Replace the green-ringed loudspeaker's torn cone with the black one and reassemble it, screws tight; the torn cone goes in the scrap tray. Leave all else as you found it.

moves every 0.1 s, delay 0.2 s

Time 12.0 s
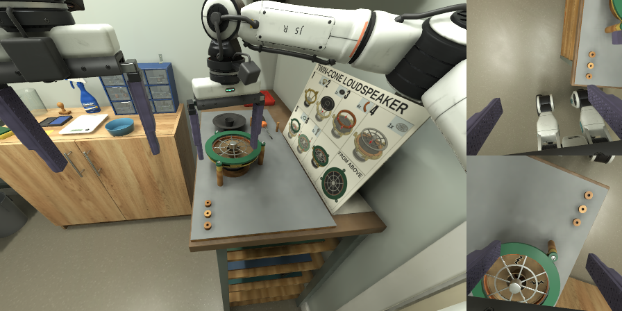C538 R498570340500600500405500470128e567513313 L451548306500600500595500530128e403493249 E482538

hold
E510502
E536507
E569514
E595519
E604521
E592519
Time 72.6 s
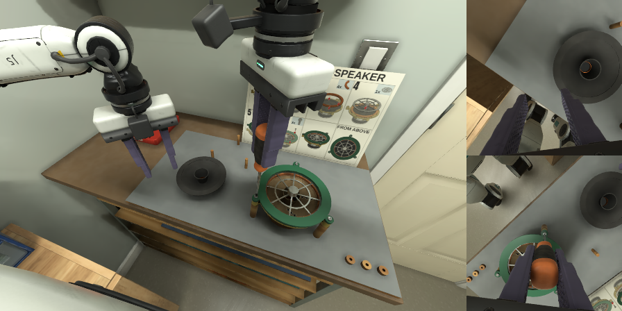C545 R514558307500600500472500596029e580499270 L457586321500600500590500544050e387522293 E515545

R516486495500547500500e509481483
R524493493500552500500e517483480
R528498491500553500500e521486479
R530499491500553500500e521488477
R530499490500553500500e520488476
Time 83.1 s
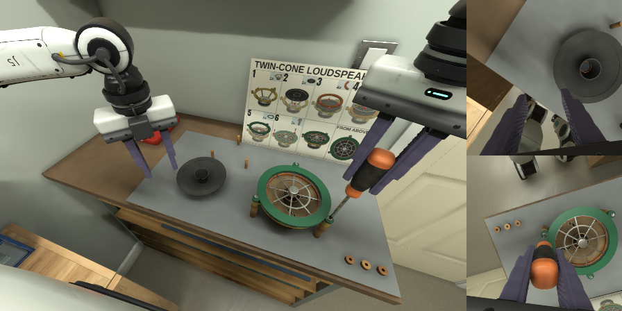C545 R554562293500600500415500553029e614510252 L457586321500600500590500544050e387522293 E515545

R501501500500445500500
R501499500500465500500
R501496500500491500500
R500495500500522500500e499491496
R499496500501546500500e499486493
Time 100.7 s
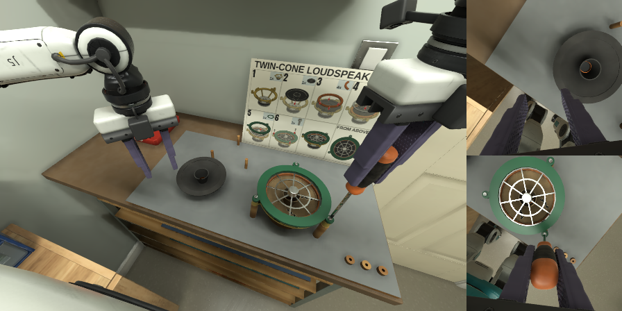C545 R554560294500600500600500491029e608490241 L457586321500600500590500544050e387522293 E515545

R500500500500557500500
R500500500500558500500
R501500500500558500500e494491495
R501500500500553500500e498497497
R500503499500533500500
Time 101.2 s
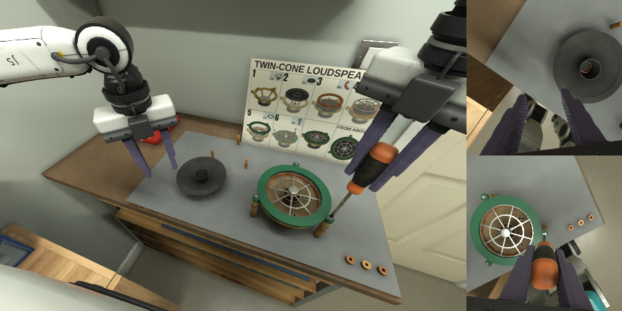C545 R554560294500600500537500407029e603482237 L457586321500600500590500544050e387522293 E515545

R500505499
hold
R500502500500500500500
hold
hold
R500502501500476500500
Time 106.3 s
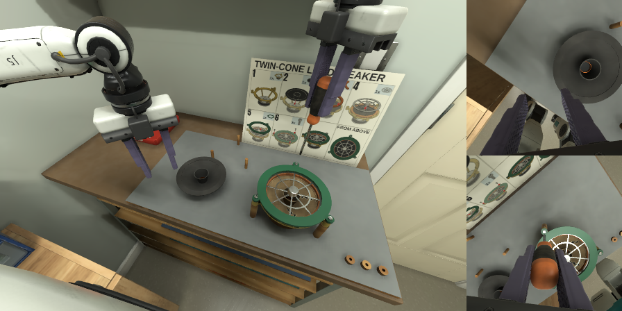C545 R546553335500600500541500409029e578492267 L457586321500600500590500544050e387522293 E515545

R500516500500485500500
R499516500500487500500
R499512500500492500500
R500507500
R500505500
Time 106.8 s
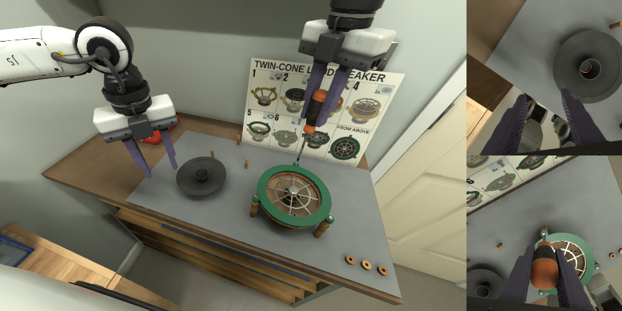C545 R546560335500600500560500420029e580495268 L457586321500600500590500544050e387522293 E515545

R500504500
hold
hold
R500503500500476500500
R500503500500452500500
R500503500500444500500e506508503
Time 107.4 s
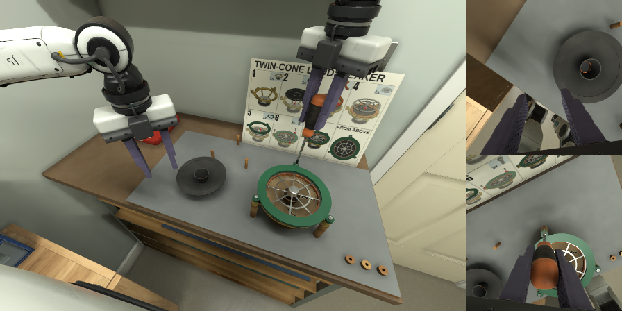C545 R546561335500600500564500423029e581496268 L457586321500600500590500544050e387522293 E515545

R500502500500443500500
R500502500500442500500
R500502500500442500500
R500502500500443500500
R500502500500443500500e503506503
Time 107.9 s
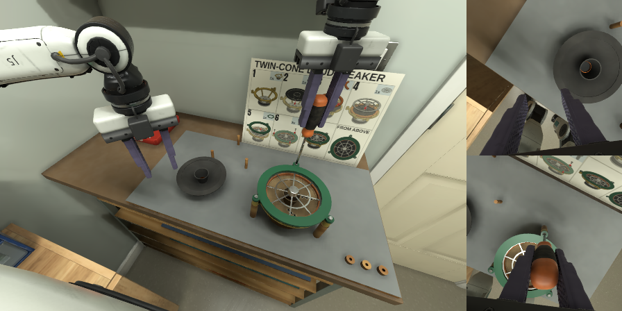C545 R546562335500600500598500519029e584500270 L457586321500600500590500544050e387522293 E515545

R500502500500443500500
R500502500500443500500
R500502500500442500500
R501502500500442500500
R501502500500443500500
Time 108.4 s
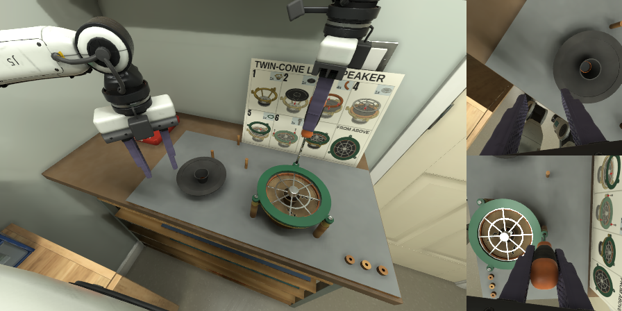C545 R545562334500600500530500595029e586505272 L457586321500600500590500544050e387522293 E515545

R501502500500443500500e502504501
R501502500500443500500
R501502500500443500500
R501502501500442500500
R501502501500446500500
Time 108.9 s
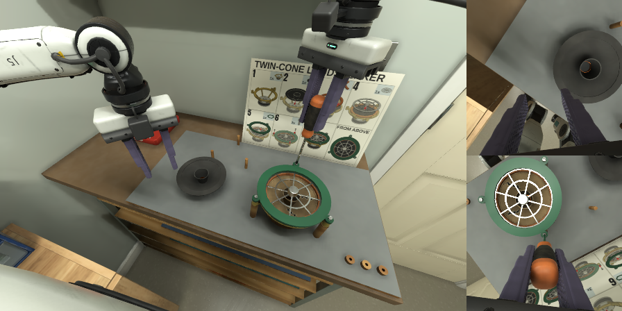C545 R546562334500600500430500571029e587508273 L457586321500600500590500544050e387522293 E515545

R500502501500467500500
R500502500500488500500
hold
hold
R500498500500525500500
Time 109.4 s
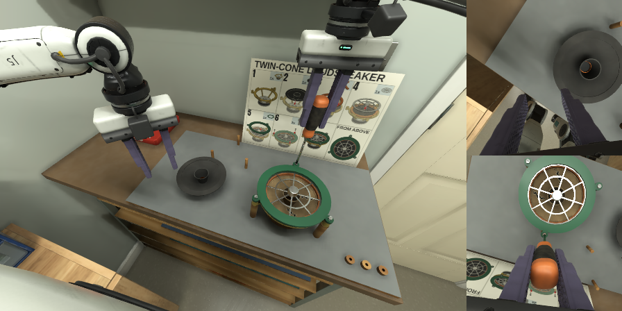C545 R546562334500600500401500516029e588510273 L457586321500600500590500544050e387522293 E515545

R499494500500549500500
R499494500500557499500e496490497
R499497500500557500500e496489497
R499499501500557500500
R500500501500557500500
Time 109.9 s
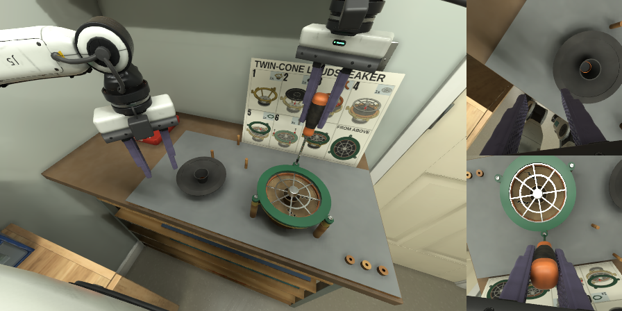C545 R546560334500600500434500575029e586506272 L457586321500600500590500544050e387522293 E515545

R499500500500557500500
R499500500501557500500
R500500501501558500500
R501500501500558500500e496491497
R500500501500557500500
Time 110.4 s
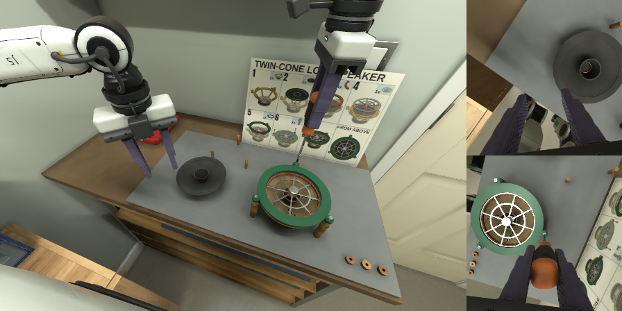C545 R545560334500600500536500593029e585503271 L457586321500600500590500544050e387522293 E515545

R500500500500557500500
R500500500500558500500
R500500501500558500500e495490496
R501500501500557500500
R501499500501557500500
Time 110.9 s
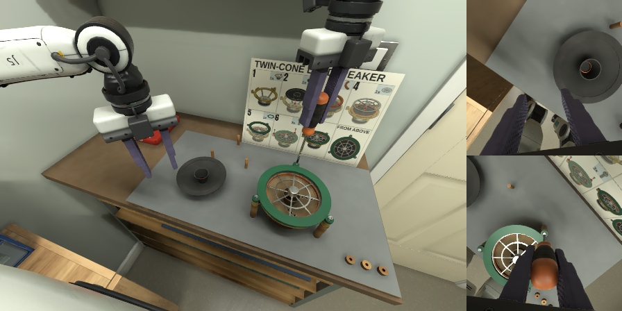C545 R545560335500600500599500511029e583499270 L457586321500600500590500544050e387522293 E515545

R501500499500557500500
R501500500500557500500
R500500500500558500500
R500500499500558500500e491490495
R501500499500557500500
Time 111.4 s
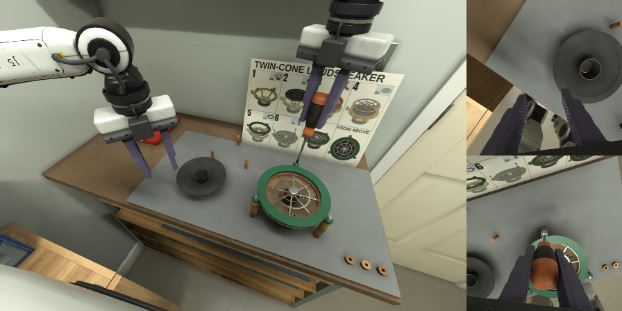C545 R546561335500600500556500417029e580494268 L457586321500600500590500544050e387522293 E515545

R501500500500553500500
R500503500499533500500e499500501
R500505500500512500500
R500504500500502500500
hold
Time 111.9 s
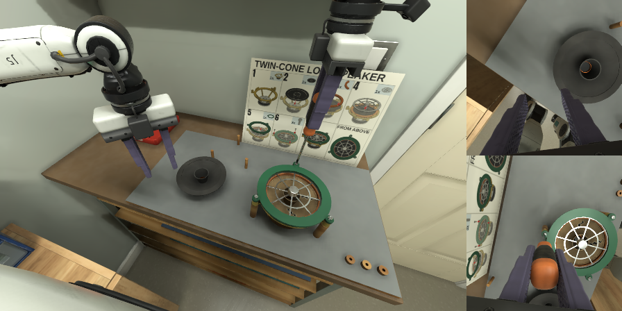C545 R546562334500600500475500403029e578492267 L457586321500600500590500544050e387522293 E515545

hold
R500502501500475500500
R500502501500451500500
R500502501500443500500
R500502501500442500500
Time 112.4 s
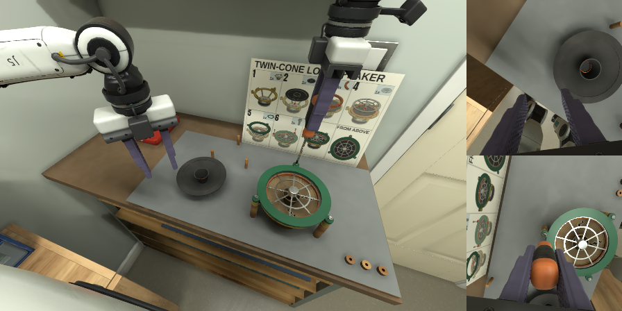C545 R546562335500600500499500400029e579494268 L457586321500600500590500544050e387522293 E515545

R500502500500441500500
R500502500500441500500
R500502500500441500500
R500502501500441500500
R500502501500441500500
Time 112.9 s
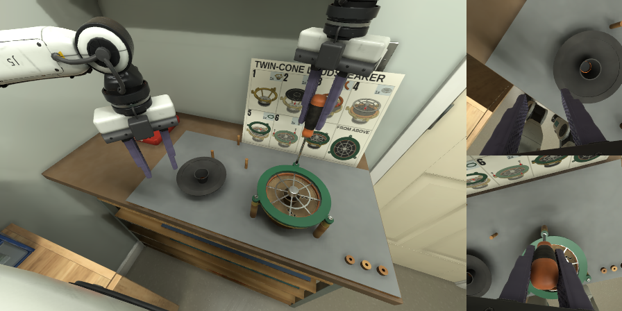C545 R546562335501600500588500452029e583499270 L457586321500600500590500544050e387522293 E515545

R500502500500442501500
R500502500500442501500e504507503
R500502500500441500500
R500502500500441500500
R500502500500441500500
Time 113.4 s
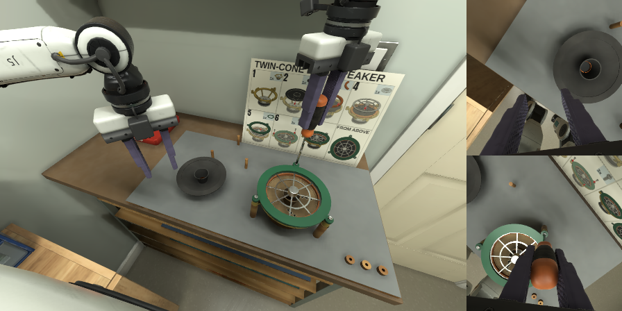C545 R545562334500600500583500556029e585503271 L457586321500600500590500544050e387522293 E515545

R501502500500441500500
R501502500500441500500
R501502500500442501500e503504501
R501502500500442500500
R501502500500441500500
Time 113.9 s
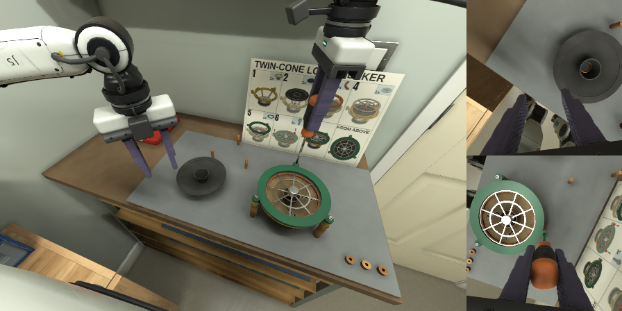C545 R545562334500600500488500599029e587507273 L457586321500600500590500544050e387522293 E515545

R501502500500441500500
R501502500500441500500
R501501500500445500500
R500499501500466500500
R500496501500492500500
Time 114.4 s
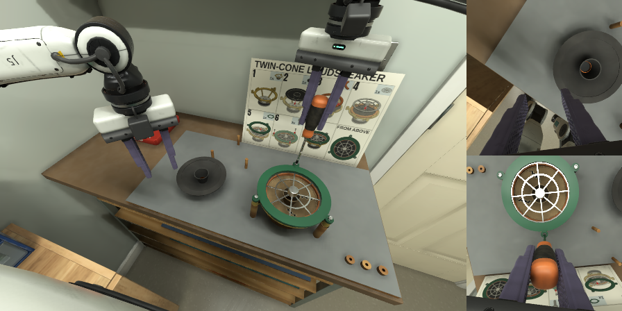C545 R546561334500600500407500536029e588510274 L457586321500600500590500544050e387522293 E515545

R500495500500522500500
R499495500500545500500
R499498500500555500500e498491497
R499500500500557500500
R499500500500557500500
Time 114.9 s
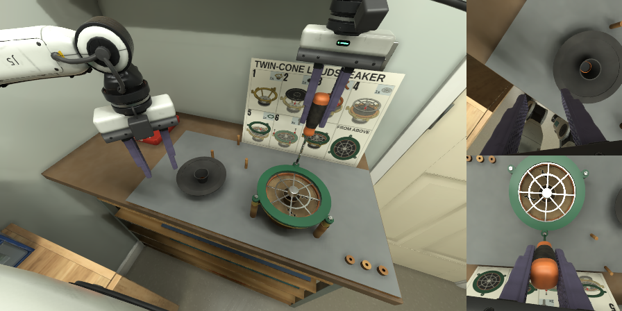C545 R546560334500600500419500559029e587508273 L457586321500600500590500544050e387522293 E515545

R500500500500558500500
R500500501500558500500
R500500501501557500500
R500500501500557500500e497491496
R500500500500557500500
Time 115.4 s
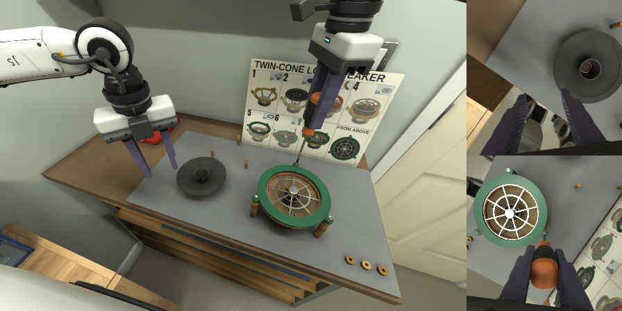C545 R545560334500600500515500599029e586505272 L457586321500600500590500544050e387522293 E515545

R500499501500558500500
R500500501501558500500
R500500501501557500500
R500500500500557500500
R500500500500557500500e495491497
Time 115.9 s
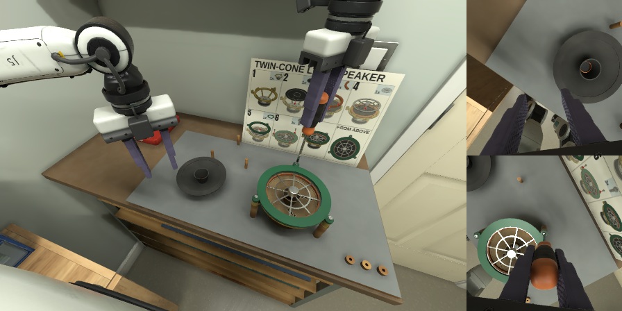C545 R546560335500600500595500532029e584501270 L457586321500600500590500544050e387522293 E515545

R501500500500558500500
R501500499500558500500
R501500500500557500500
R501500500500557500500
R501500500500558500500e492489495
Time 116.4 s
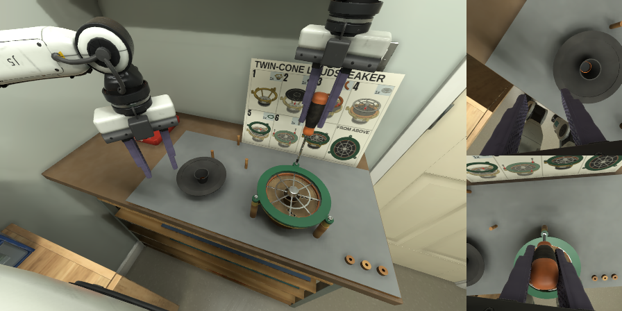C545 R546561335500600500572500431029e582497269 L457586321500600500590500544050e387522293 E515545

R500500499500557500500
R500500499500553500500
R500503499500533500500
R500505500500512500500
hold
